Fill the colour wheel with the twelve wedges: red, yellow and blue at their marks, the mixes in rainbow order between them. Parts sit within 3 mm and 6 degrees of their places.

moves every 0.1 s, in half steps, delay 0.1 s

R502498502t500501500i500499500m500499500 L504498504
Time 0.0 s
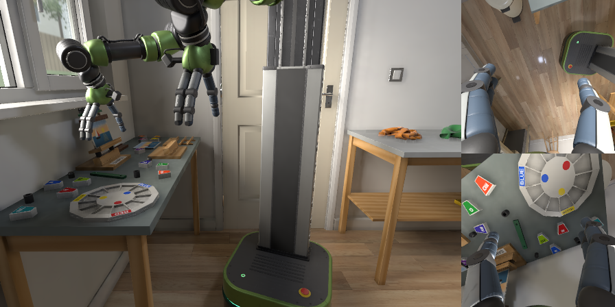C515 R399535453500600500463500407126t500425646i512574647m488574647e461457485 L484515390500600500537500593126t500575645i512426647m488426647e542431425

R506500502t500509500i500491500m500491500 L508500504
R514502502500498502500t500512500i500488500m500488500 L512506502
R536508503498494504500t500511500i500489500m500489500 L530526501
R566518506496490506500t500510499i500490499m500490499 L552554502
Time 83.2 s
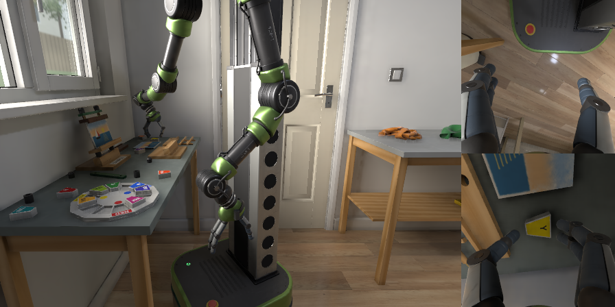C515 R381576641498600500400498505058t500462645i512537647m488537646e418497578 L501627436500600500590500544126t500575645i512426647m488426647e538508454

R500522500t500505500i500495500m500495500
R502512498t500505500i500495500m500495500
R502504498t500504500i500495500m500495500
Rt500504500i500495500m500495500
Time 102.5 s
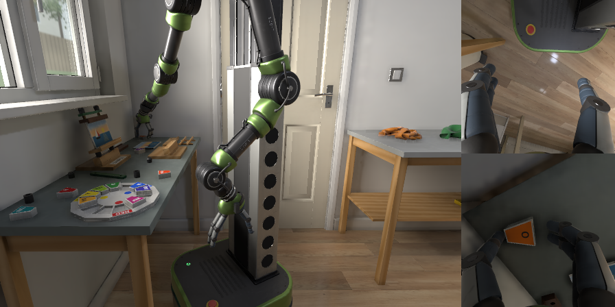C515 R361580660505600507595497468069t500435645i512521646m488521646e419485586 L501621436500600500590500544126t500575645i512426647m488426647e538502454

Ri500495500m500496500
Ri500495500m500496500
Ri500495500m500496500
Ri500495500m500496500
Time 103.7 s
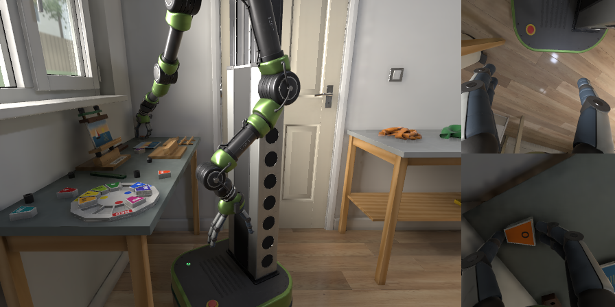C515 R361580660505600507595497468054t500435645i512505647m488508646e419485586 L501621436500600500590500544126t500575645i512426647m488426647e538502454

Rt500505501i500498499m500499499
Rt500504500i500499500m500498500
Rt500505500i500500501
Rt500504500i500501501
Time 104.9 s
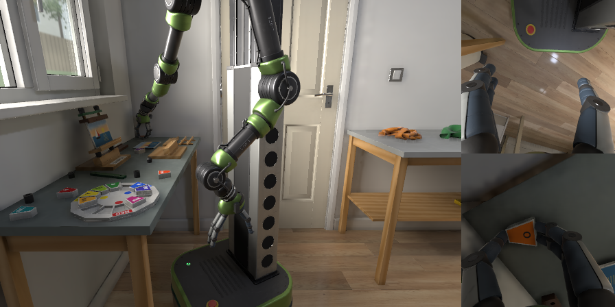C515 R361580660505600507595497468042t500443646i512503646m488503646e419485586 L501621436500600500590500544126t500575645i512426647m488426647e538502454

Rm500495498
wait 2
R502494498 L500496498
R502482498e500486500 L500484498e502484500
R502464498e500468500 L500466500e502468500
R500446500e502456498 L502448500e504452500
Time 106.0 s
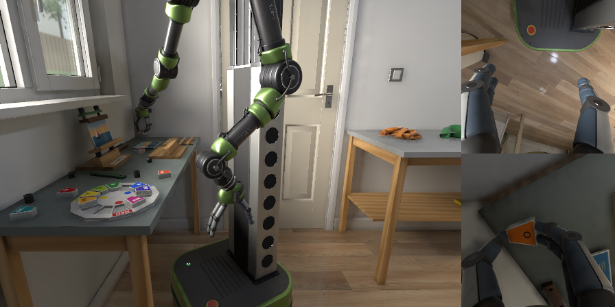C515 R361570660505600507595497468042t500443646i512503646m488503646e419478585 L501610436500600500590500544126t500575645i512426647m488426647e539493455

R500472498e494450510 L500474500e492464494
Re494468508
hold
L502500498
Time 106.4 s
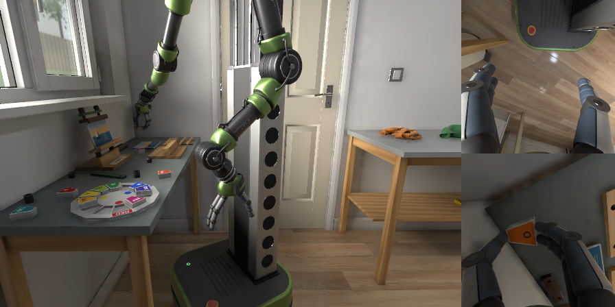C515 R361564660505600507595497468042t500443646i512503646m488503646e419470586 L501605436500600500590500544126t500575645i512426647m488426647e538487454

R502496500
hold
R502496500500502502500
R502496494500498502500
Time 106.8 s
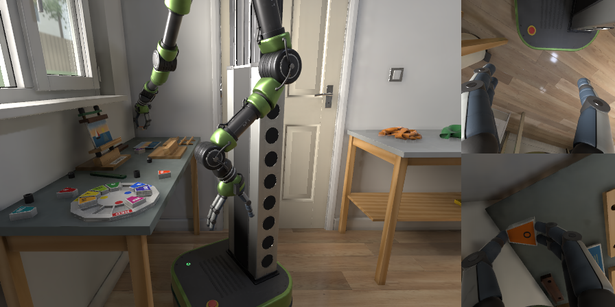C515 R361564660505600507595497468042t500443646i512503646m488503646e419470586 L501605436500600500590500544126t500575645i512426647m488426647e538487454

R506498486500494500500
R513498464498480500500
R524498431496458498500
R537498395492436498500
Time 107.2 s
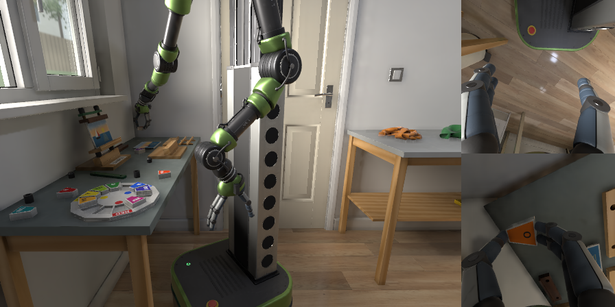C515 R361564659505600507595498470042t500443646i512503646m488503646e420473584 L501605436500600500590500544126t500575645i512426647m488426647e538487454

R546496369490420498500
R550496352490412500500i500495499
R549496344490406500500
R547498342488404502500
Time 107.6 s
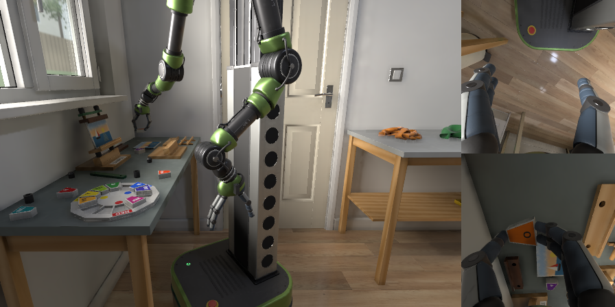C515 R368564638503600504599496514042t500444646i512503647m488503646e431484569 L501605436500600500590500544126t500575645i512426647m488426647e538487454

R545498343488404502500
R545498343488404502500
R543498343490406504500
R541500341492406506500i500494497
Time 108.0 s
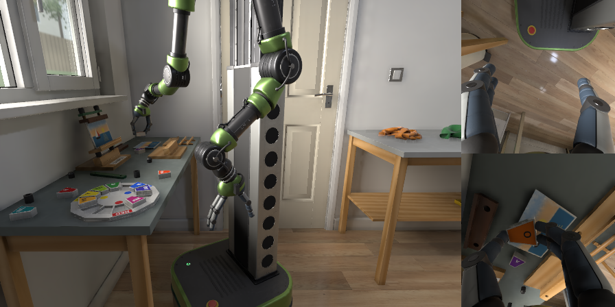C515 R376564611501600500575499566042t500444646i512503647m488503646e439490554 L501605436500600500590500544126t500575645i512426647m488426647e538487454

R541500341494404508500
R541500339496404510500
R539498341498404512500
R537498339500404514500
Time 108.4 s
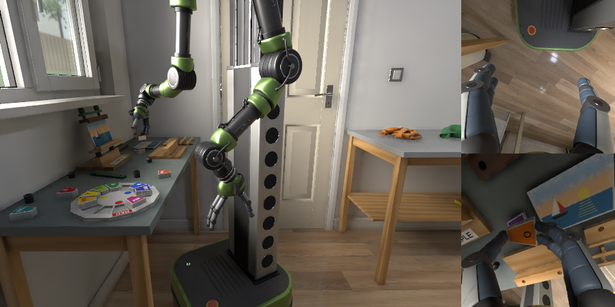C515 R383564583497600497528504596042t500444646i512503647m488503646e448493541 L501605436500600500590500544126t500575645i512426647m488426647e538487454

R535500341502404516500
R535500341501406518500
R533500341498406516500
R531500341498406516500
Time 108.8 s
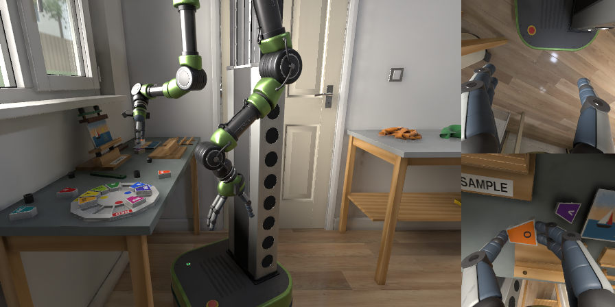C515 R387564559491600496478502597042t500444646i512503647m488503646e461493531 L501605435500600500590500544126t500575645i512426647m488426647e538487454

R529500341496404514500
R525500341496404514500
R523500341496406514500
R521500339496406514500
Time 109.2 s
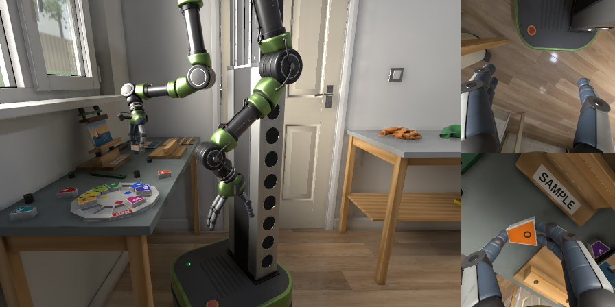C515 R393564528486598488424497565042t500444646i512503647m488503646e471492532 L501605435500600500590500544126t500575645i512426647m488426647e538487454

R521500339498406514500
R517500339500406514500
R515500337500408514500
R513500336500408514500
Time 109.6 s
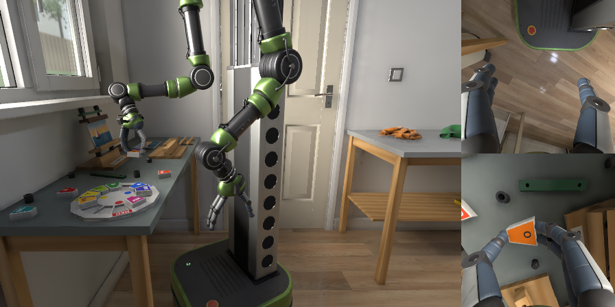C515 R397564500487597481402490514042t500444646i512503647m488503646e467492539 L501605435500600500590500544126t500575645i512426647m488426647e538487454

R513500336502408516500
R511500340503410518500
R511502352503418518500
R510502378502432516500
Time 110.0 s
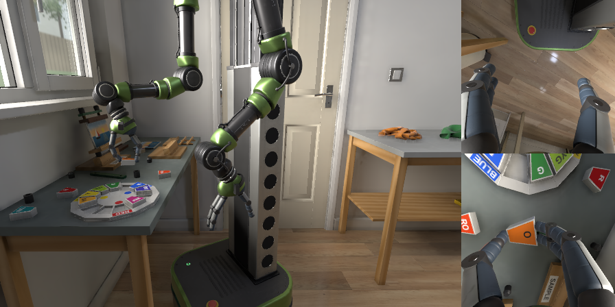C515 R399564476490597477407482467042t500444646i512503647m488503646e453493534 L501605435500600500590500544126t500575645i512426647m488426647e538487454

R508502418502454512500
R505502454500474508500
R501500480
hold
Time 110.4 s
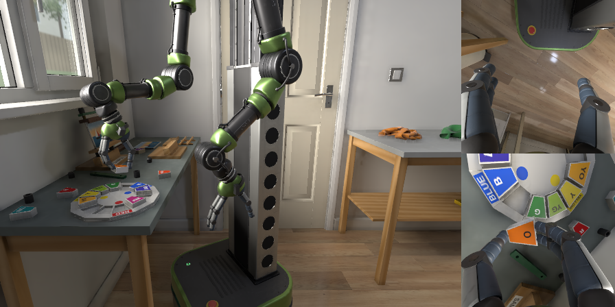C515 R400565456490596475428476435042t500444646i512503647m488503646e445492525 L501605435500600500590500544126t500575645i512426647m488426647e538487454

R500498500
hold
hold
hold
hold
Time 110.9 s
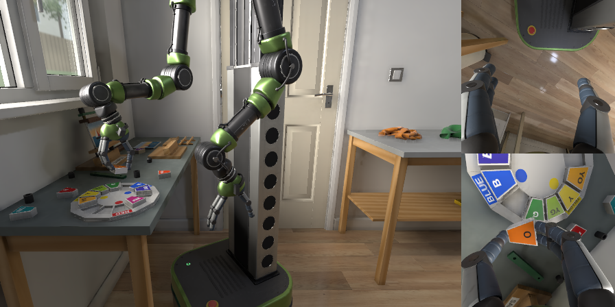C515 R400565454490596474430475433042t500444646i512503647m488503646e445492524 L501605435500600500590500544126t500575645i512426647m488426647e538487454

R500500504
hold
R500500504
hold
hold
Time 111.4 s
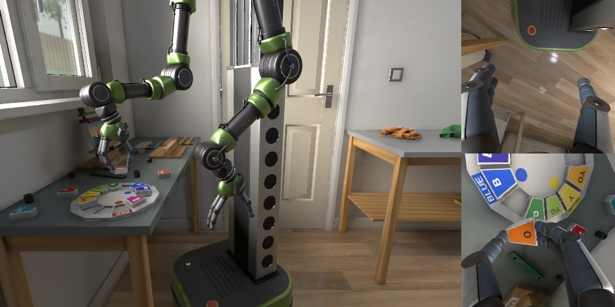C515 R400565454490596474430475433042t500444646i512503647m488503646e445492524 L501605435500600500590500544126t500575645i512426647m488426647e538487454

hold
B502500504
B507501516
B515502534
B522503549
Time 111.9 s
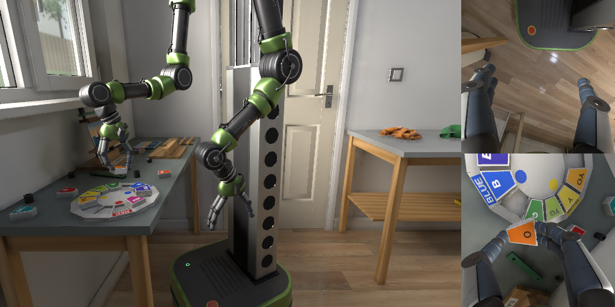C515 R400565452490596474432474432042t500444646i512503647m488503646e444492523 L501605435500600500589500546126t500575645i512426647m488426647e538487454

B526504559
Rm500496498 B527505561
B526504557
B521503546
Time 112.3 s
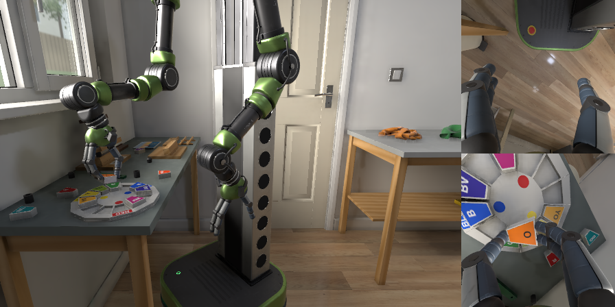C515 R400565429495596473444475421042t500444646i512503647m488503646e432492506 L503605429500600500580500560126t500575645i512426647m488426647e537487455

B513502530
B504501512
hold
hold
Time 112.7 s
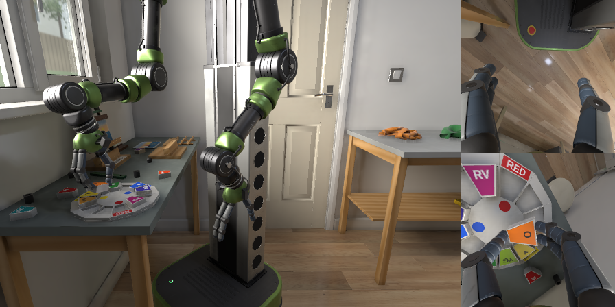C515 R402565416498596473452475416042t500444646i512503647m488503646e427492496 L504605425500600500574500568126t500575645i512426647m488426647e536487455

hold
hold
hold
hold
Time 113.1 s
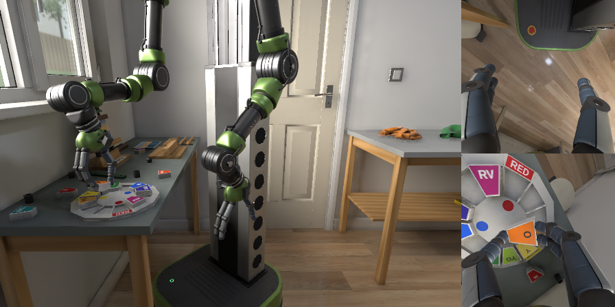C515 R403565417497596472452474416042t500444646i512503647m488503646e427492496 L505605426500600500574500567126t500575645i512426647m488426647e536487455

hold
hold
hold
R500498498496500502500
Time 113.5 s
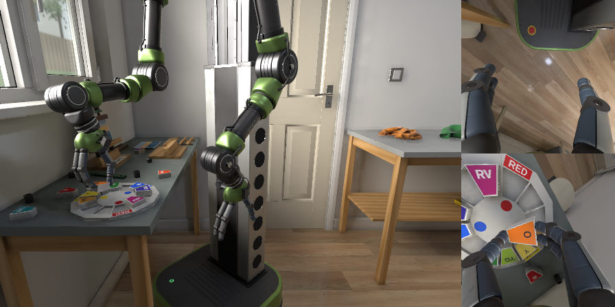C515 R402565416497596472451475416042t500444646i512503647m488503646e427492496 L505605426500600500574500567126t500575645i512426647m488426647e536487455

R496500490
R491500472504500498500
R485502458514500494500
R485508452522500491500
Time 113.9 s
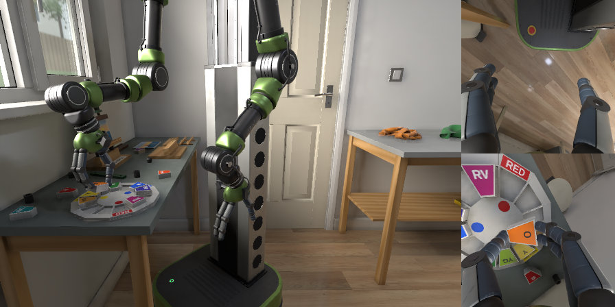C515 R402565416497596471452473417042t500444646i512503647m488503646e426492495 L505605426500600500574500567126t500575645i512426647m488426647e536487455

R485518456524500491500
R491526470526500491500
R496530484526500491500
R500526496518500493500
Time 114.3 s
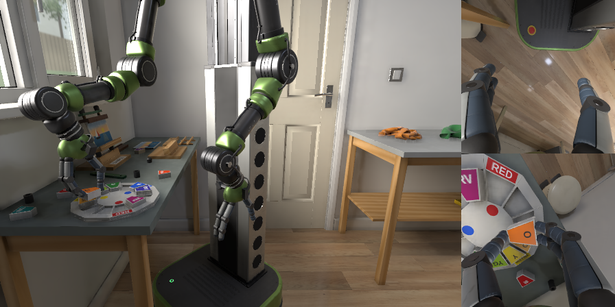C515 R399568407502599485451488414042t500444646i512503647m488503646e420487478 L505605426500600500574500567126t500575645i512426647m488426647e536487455

R500520502510500496500
hold
hold
hold
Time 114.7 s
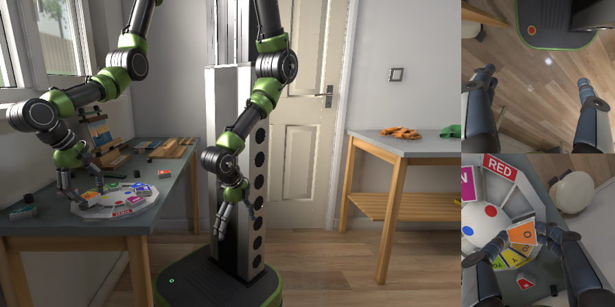C515 R399572407505600493450497413042t500444646i512503647m488503646e417483470 L505605426500600500574500567126t500575645i512426647m488426647e536487455

hold
R502504500500502500500
R502510500
R504516500
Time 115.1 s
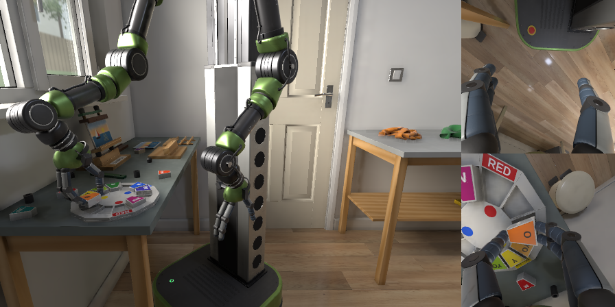C515 R399573407506600493450497414042t500444646i512503647m488503646e416483470 L505605426500600500574500567126t500575645i512426647m488426647e536487455

R502520502
R502522502
R502520502
R500516500
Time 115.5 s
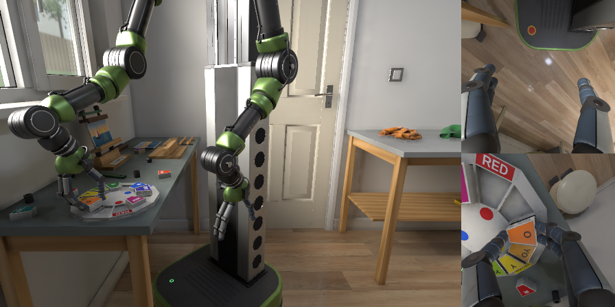C515 R399577407506600493450497414042t500444646i512503647m488503646e416482468 L505605426500600500574500567126t500575645i512426647m488426647e536487455

R500510502
R500506502
hold
Rt500507500m500496499
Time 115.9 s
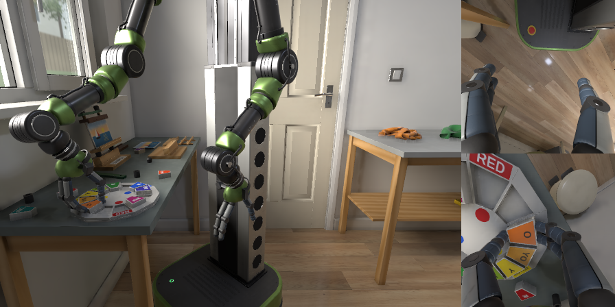C515 R399578407506600493450497414042t500444646i512503647m488503646e415481466 L505605426500600500574500567126t500575645i512426647m488426647e536487455

hold
hold
hold
Rt500496500i500503500m500503500
hold
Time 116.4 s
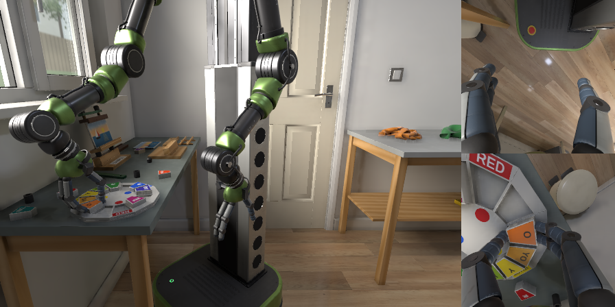C515 R399578407506600493450497414042t500444645i512503647m488503646e415481466 L505605426500600500574500567126t500575645i512426647m488426647e536487455

hold
Rt500497501i500503500m500503500
Rt500497500i500503500m500503500
Rt500497500i500503500m500503500
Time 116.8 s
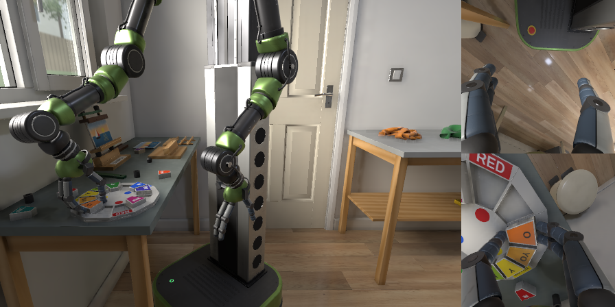C515 R399579407506600493450497414048t500440645i512505647m488504646e415481466 L505605426500600500574500567126t500575645i512426647m488426647e536487455

Rt500495499i500504500m500504500
Rt500496500i500504501m500504501
Rt500496500i500505501m500505501
Rt500497500i500505501m500505501
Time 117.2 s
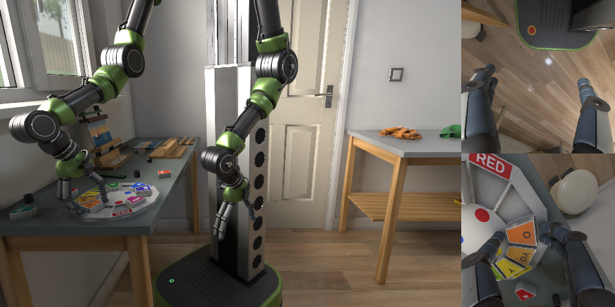C515 R399579407506600493450497414056t500436645i512509647m488508646e415481466 L505605426500600500574500567126t500575645i512426647m488426647e536487455

Ri500505501m500506502
Ri500505501m500506502
Ri500505501m500507502
Ri500505501
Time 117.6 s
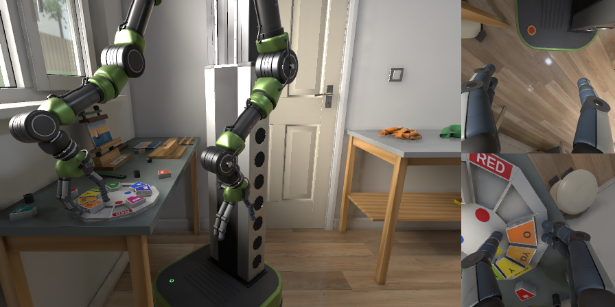C515 R399579407506600493450497414064t500432645i512514648m488512646e415481466 L505605426500600500574500567126t500575645i512426647m488426647e536487455

R500496502i500505500m500507502
R500486502i500504500m500507502
R500476502i500504500m500506501
R502466502t500501500i500503500
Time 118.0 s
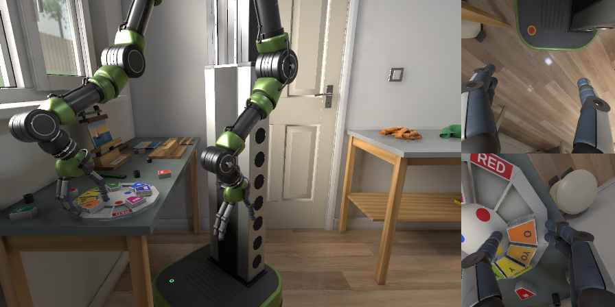C515 R399578407505600493450497414070t500432645i512520649m488517648e415482466 L505605426500600500574500567126t500575645i512426647m488426647e536487455

R502468502i500503499m500503499
Ri500503499m500503499
Ri500503499m500503499
Ri500503499m500503499
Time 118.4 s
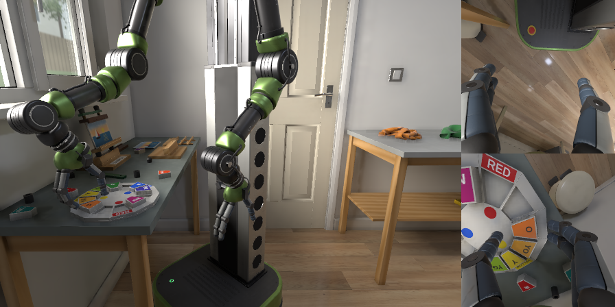C515 R399573407505600493449497414073t500433645i512523648m488522648e416483469 L505605426500600500574500567126t500575645i512426647m488426647e536487455

Ri500503499m500503499
R500498502i500503499m500503499
Rt500504500i500516499m500517499
R496492502498494500500t500512500
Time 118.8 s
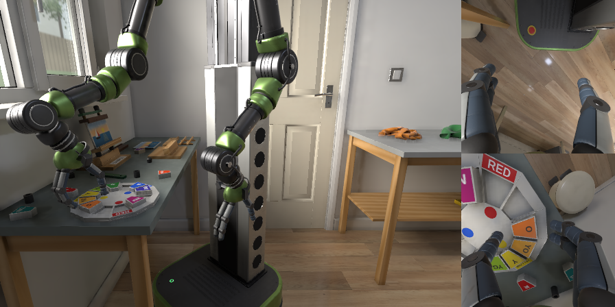C515 R399573407506600493449497414076t500433645i512527647m488525647e416483469 L505605426500600500574500567126t500575645i512426647m488426647e536487455

R490488502496484502500t500512500
R474480503496460504500t500512500m500506500
R458476501496432506500t500512500
R440476500496406506500t500508500
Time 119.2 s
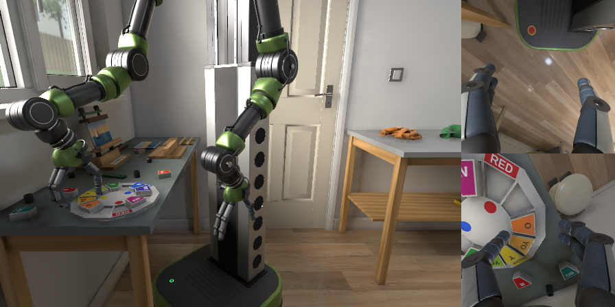C515 R398571407505600492458495409079t500445645i512541646m488541646e417484470 L505605426500600500574500567126t500575645i512426647m488426647e536487455

R430480502498390506500t500502500i500498500m500498500
R426488502500382506500t500502500i500501500m500501500
R424494504500378508500t500502500i500499500m500499500
R422496504498376506500t500506500i500497500m500497500
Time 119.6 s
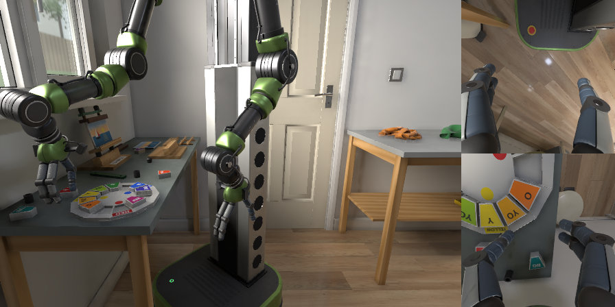C515 R388568407506600493508493401072t500452645i512541646m488541646e416483469 L505605426500600500574500567126t500575645i512426647m488426647e536487455

R422498504498376506500t500501500i500501500m500501500
R422498504496376504500t500503500
R422500504496376504500
R424504504496382504500
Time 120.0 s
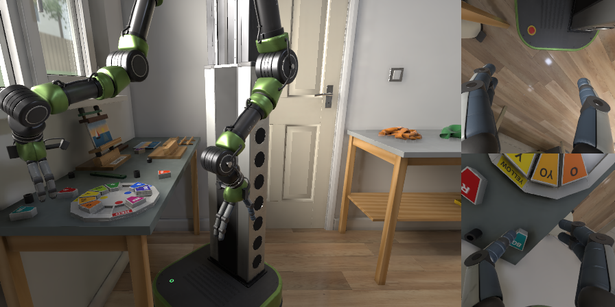C515 R373567407508600498579492439068t500455645i512541646m488541646e416485473 L505605426500600500574500567126t500575645i512426647m488426647e536487455

R430510502494390504500
R448518502494416502500
R466524501496444502500
R484524502498472502500
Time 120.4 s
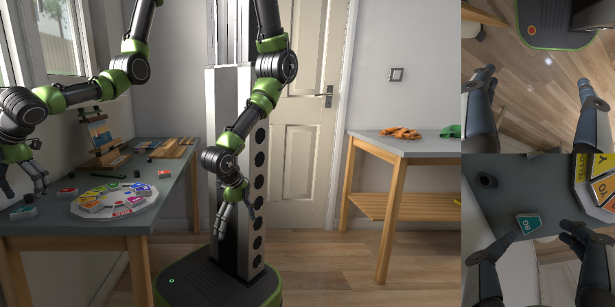C515 R361569407507600501600493500068t500457645i512542646m488542646e415487479 L505605426500600500574500567126t500575645i512426647m488426647e536487455

R494518500
R500510502
R500504502498500500500
hold
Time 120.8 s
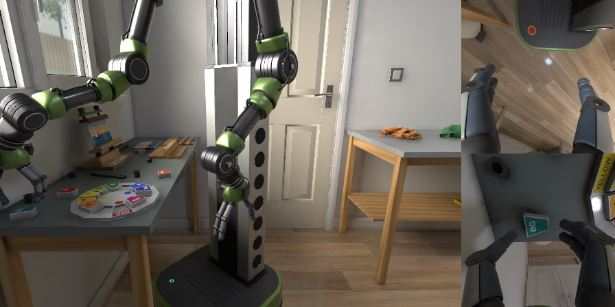C515 R359573407507600501599493512068t500457645i512542646m488542646e414487479 L505605426500600500574500567126t500575645i512426647m488426647e536487455

hold
hold
R502508502t500505500i500495500m500495500
R502516502
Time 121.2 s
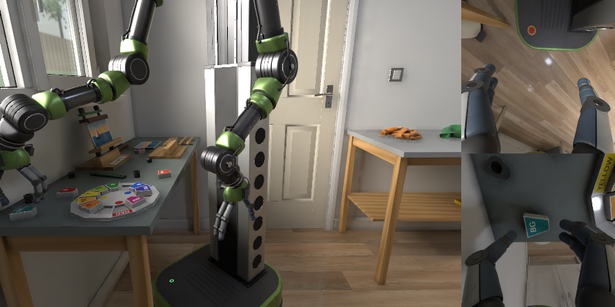C515 R359573408507600501599493512068t500457645i512542646m488542646e414487479 L505605426500600500574500567126t500575645i512426647m488426647e536487455

R502528502500498500500t500505500i500495500m500495500
R500532500t500505500i500495500m500495500
R500530502t500505500i500495500m500495500
R500522500t500505500i500495500m500495500
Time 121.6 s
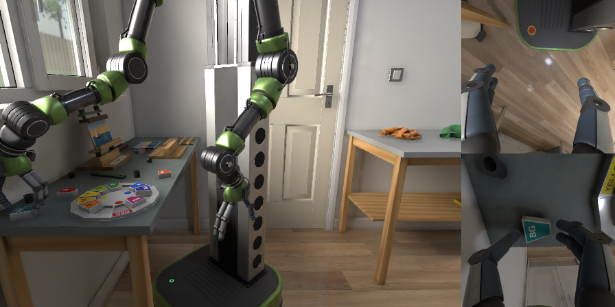C515 R359578408507600501599493513056t500463645i512536646m488536646e413486478 L505605426500600500574500567126t500575645i512426647m488426647e536487455

Rt500505500i500495500m500495500
Rt500505500i500495500m500495500
R502500502t500505500i500495500m500495500
Rt500505500i500495500m500495500
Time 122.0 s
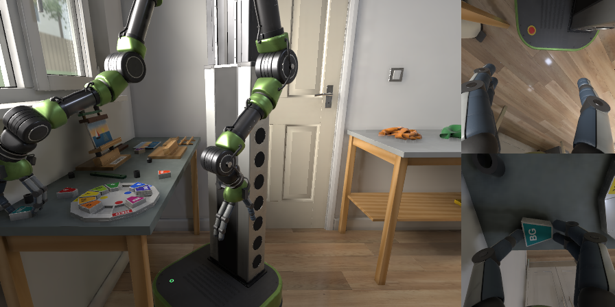C515 R359580408507600501599493513044t500469646i512530646m488530647e412485476 L505605426500600500574500567126t500575645i512426647m488426647e536487455

Rt500502500i500499500m500499500
Rt500505498i500497499m500497499
R500494502t500509498i500494499m500494499
R500486502
R500472502t500509498i500493499m500493499
R502458502500502500500m500492498
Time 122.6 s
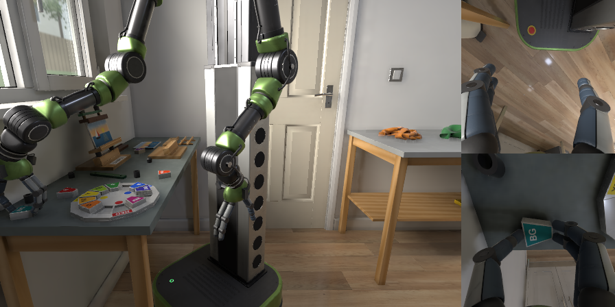C515 R359579408507600501599493513042t500471645i512530647m488530647e412485477 L505605426500600500574500567126t500575645i512426647m488426647e536487455

R514448512500512500500
R533446523498528502500
R561456546498552502500
R590468569498578502500
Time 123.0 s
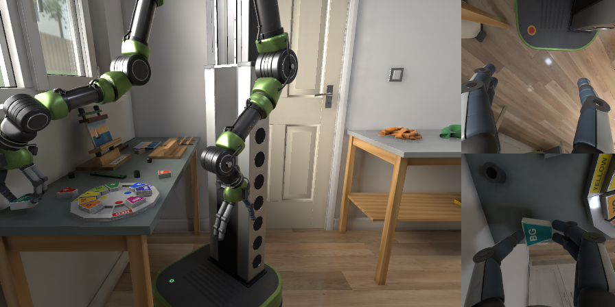C515 R360573409507600500599493509042t500471645i512530647m488530646e416488481 L505605426500600500574500567126t500575645i512426647m488426647e536487455

R611482587498600502500
R621492596496610502500
R625498598494616500500
R627500600492616498500
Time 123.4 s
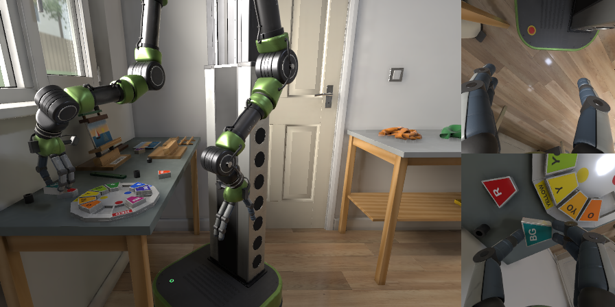C515 R378568422504600495589494456042t500471645i512530647m488530646e425492494 L505605426500600500574500567126t500575645i512426647m488426647e536487455

R627500600490616494500
R625500600488614492500
R613502591488602490500
R592508575492582490500
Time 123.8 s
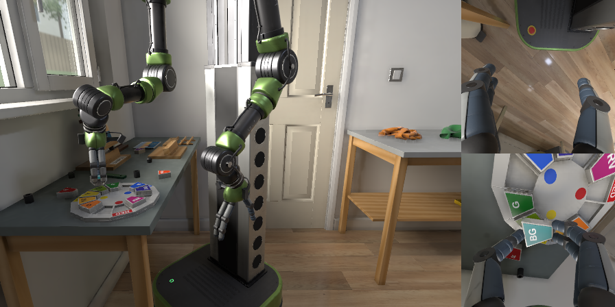C515 R400568438499599486541488409042t500471645i512530647m488529646e432493511 L505605426500600500574500567126t500575645i512426647m488426647e536487455

R564514550498556492500
R535520527504532492500
R514520510506514494500
R504518502
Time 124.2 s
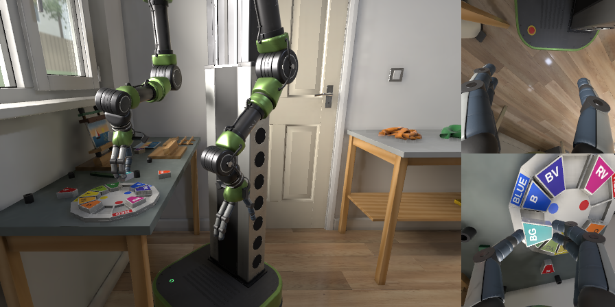C515 R412569449497599484502484401042t500471645i512530647m488529646e435492521 L505605426500600500574500567126t500575645i512426647m488426647e536487455

R500514500
hold
hold
hold
